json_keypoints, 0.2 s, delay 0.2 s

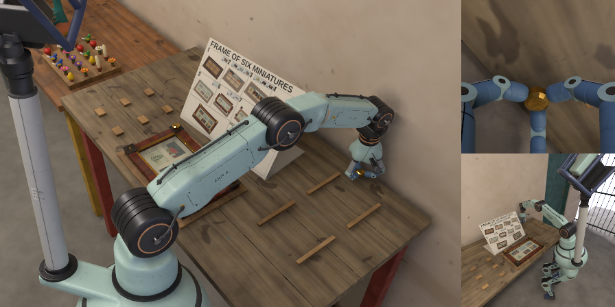R 493 -461 17, 4 -2 -100, 10 99 -1, 21, tips 0 -20 132, 16 9 132, -15 9 132. Base. Camera -608 -363 1075, 70 20 -69, 29 -96 1
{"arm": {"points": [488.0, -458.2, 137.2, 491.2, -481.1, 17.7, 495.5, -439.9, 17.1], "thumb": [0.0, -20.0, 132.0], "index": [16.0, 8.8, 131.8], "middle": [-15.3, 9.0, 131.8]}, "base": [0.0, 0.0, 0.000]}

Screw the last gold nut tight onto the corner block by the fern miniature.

{"arm": {"points": [458.4, -414.5, 189.4, 464.3, -428.5, 69.6, 463.6, -402.2, 69.4], "thumb": [0.0, -17.6, 130.1], "index": [12.5, 7.3, 129.6], "middle": [-11.4, 6.4, 129.4]}, "base": [-0.2, 0.1, 0.000]}
